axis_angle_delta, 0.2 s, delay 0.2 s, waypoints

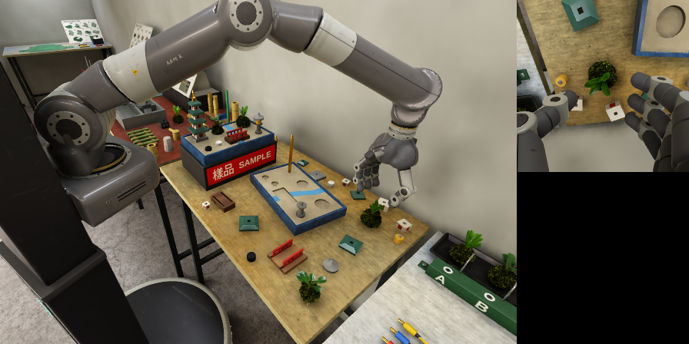R 497 -566 123, -1 1 -100, 53 85 0, 66, tips 0 -46 176, 30 44 178, 0 44 178, -30 44 178. Base. Camera -175 -585 581, 70 44 -56, 54 -84 0

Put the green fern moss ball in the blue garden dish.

position: 0.1 -0.1 -0.7; rotation: -0.71 -0.68 0.18 0.6; gripper: 6.7; thumb: 0.0 0.0 0.0; index: 0.0 0.1 0.0; middle: 0.0 0.0 0.0; ring: 0.0 0.0 0.0
base: 0.0 0.0 -0.1
